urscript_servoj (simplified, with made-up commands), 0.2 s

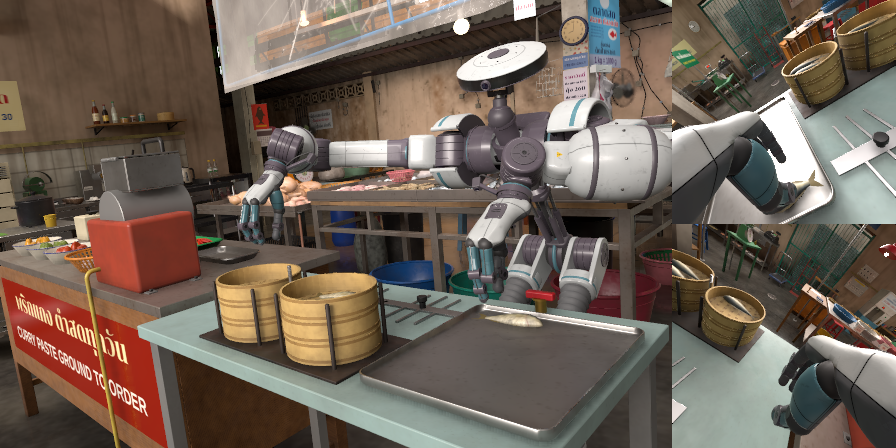R joints 136 70 -93 111 70 -68 46, 761 -361 154, 0 0 -100, 100 0 0, 34, tips 21 31 153, 30 85 154, 5 85 154. L joints 114 63 -77 124 54 -78 65, 710 242 72, 0 -1 -100, -100 -4 0, 20, tips 22 -29 153, 23 -87 155, 9 -54 93. Torso joints 292. Base. Camera 1598 749 379, -69 -71 -15, -70 71 -11
right: servoj([2.3729, 1.2153, -1.6200, 1.9384, 1.2293, -1.1874, 0.7943])
right: rq_move(183)
right: set_thumb([0.021, 0.031, 0.153])
right: set_index([0.030, 0.085, 0.154])
right: set_middle([0.005, 0.085, 0.154])
left: servoj([1.9914, 1.0995, -1.3464, 2.1568, 0.9448, -1.3546, 1.1260])
left: rq_move(211)
left: set_thumb([0.022, -0.029, 0.153])
left: set_index([0.023, -0.087, 0.155])
left: set_middle([0.009, -0.054, 0.093])
set_torso([0.292])
set_base([0.000, 0.000, 0.0000])

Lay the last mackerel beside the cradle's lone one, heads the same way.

left: servoj([1.9809, 1.1162, -1.3472, 2.1642, 0.9442, -1.3458, 1.1213])
left: rq_move(210)
left: set_thumb([0.021, -0.029, 0.153])
left: set_middle([0.009, -0.055, 0.093])
set_base([0.000, 0.000, -0.0003])
